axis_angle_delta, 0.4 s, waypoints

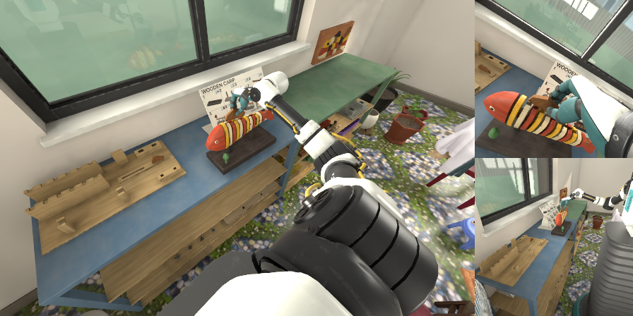R 538 -509 272, 24 15 -96, 97 -10 23, 4, tips 15 36 124, 24 55 125, 6 55 126, -10 40 62, -20 38 56. Base. Head -43 49. Camera 49 -59 740, 48 -44 -76, -68 -73 0

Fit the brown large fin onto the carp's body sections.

position: -0.1 0.0 -0.6; gripper: 0.0; thumb: 0.1 1.0 -0.4; index: -0.1 -0.5 -0.2; middle: -0.1 -0.6 -0.3; ring: 0.0 0.0 0.0; little: 0.1 0.0 0.0
base: 0.0 0.0 0.0
